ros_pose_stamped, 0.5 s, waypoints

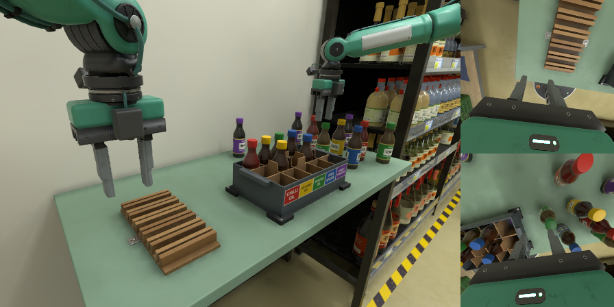R 525 -333 181, 0 1 -100, 0 -100 -1, 44. L 367 340 182, 0 0 -100, 8 -100 0, 44. Base. Camera 7 407 353, 77 -53 -35, -56 -83 2
right_pose: {position: {x: 0.5250, y: -0.3328, z: 0.1808}, orientation: {x: -1.000, y: -0.002, z: -0.001, w: 0.004}}
right_gripper: {position: 0.0440}
left_pose: {position: {x: 0.3671, y: 0.3399, z: 0.1821}, orientation: {x: 0.999, y: 0.038, z: -0.002, w: 0.001}}
left_gripper: {position: 0.0439}
base: {forward: 0.0000, left: 0.0000, turn_left: 0.000}

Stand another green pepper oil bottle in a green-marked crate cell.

right_pose: {position: {x: 0.5361, y: -0.3724, z: 0.1787}, orientation: {x: -1.000, y: -0.002, z: -0.001, w: 0.002}}
left_pose: {position: {x: 0.3671, y: 0.3399, z: 0.1820}, orientation: {x: 0.999, y: 0.038, z: -0.002, w: 0.001}}
